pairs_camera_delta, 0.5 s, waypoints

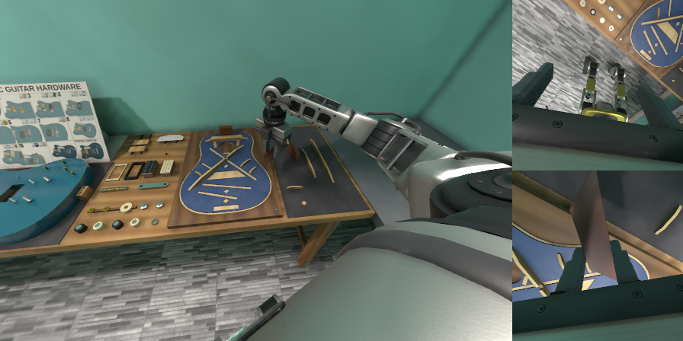R 55 -69 611, 1 67 74, 74 50 -46, 34. L -351 -146 132, 0 69 72, 86 -37 35, 110. Base. Head -31 46. Camera 492, 0 -69 -72

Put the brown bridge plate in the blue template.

R: position x=-144 y=+45 z=-5 rotation rx=+1.3 ry=+22.4 rz=+24.4 grip=-33 | head pan=+0.1 tilt=-0.1
